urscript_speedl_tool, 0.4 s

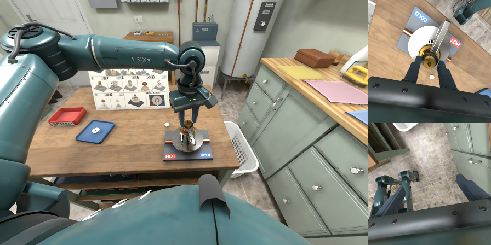R 480 213 123, 0 100 0, 99 0 -17, 110. L 14 313 313, -1 100 0, -92 -1 -39, 36. Base. Head 10 46. Camera 469, 0 72 70, 100 0 0

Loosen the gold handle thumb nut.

speedl(in_tool([0.000, 0.000, 0.000, 0.00, 0.00, 0.00]), a=5) # right
rq_move(0) # right
speedl(in_tool([-0.001, 0.000, 0.000, 0.01, 0.02, 2.09]), a=5) # left
rq_move(172) # left
set_base([0.000, 0.000, 0.000])
set_head([0.00, 0.00])
